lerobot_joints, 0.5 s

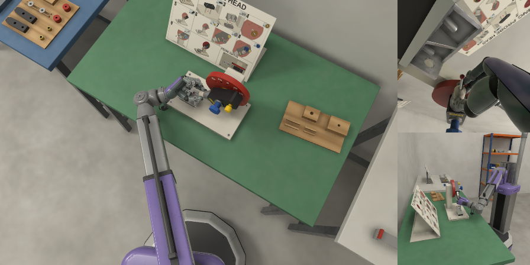R joints -21 74 216 78 96 -163, 716 23 151, -31 -94 16, 94 -29 17, 16, tips 15 28 122, 23 60 122, 5 57 122, -8 29 65, -16 31 56. Torso joints 670. Base. Camera 264 -25 1201, 27 4 -96, 11 -99 -1
{"j1.pos": -21.5, "j2.pos": 73.7, "j3.pos": 215.9, "j4.pos": 77.7, "j5.pos": 96.1, "j6.pos": -162.5, "grip.pos": 17, "thumb_x.pos": 14.8, "thumb_y.pos": 27.6, "thumb_z.pos": 122.0, "index_x.pos": 23.1, "index_y.pos": 59.8, "index_z.pos": 122.3, "middle_x.pos": 5.0, "middle_y.pos": 57.3, "middle_z.pos": 122.1, "ring_x.pos": -7.8, "ring_y.pos": 28.5, "ring_z.pos": 64.8, "little_x.pos": -16.5, "little_y.pos": 31.1, "little_z.pos": 56.5, "t1.pos": 669.6, "forward.pos": 0.0, "left.pos": 0.0, "turn_left.pos": 0.0}

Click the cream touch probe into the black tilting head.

{"j1.pos": -21.6, "j2.pos": 73.7, "j3.pos": 213.4, "j4.pos": 77.8, "j5.pos": 96.0, "j6.pos": -162.6, "grip.pos": 19, "thumb_x.pos": 15.1, "thumb_y.pos": 27.0, "thumb_z.pos": 122.1, "index_x.pos": 23.3, "index_y.pos": 60.9, "index_z.pos": 122.4, "middle_x.pos": 4.9, "middle_y.pos": 58.6, "middle_z.pos": 122.4, "ring_x.pos": -8.3, "ring_y.pos": 28.5, "ring_z.pos": 64.3, "little_x.pos": -16.5, "little_y.pos": 31.1, "little_z.pos": 56.5, "t1.pos": 669.2, "forward.pos": 0.1, "left.pos": 0.1, "turn_left.pos": 0.0}
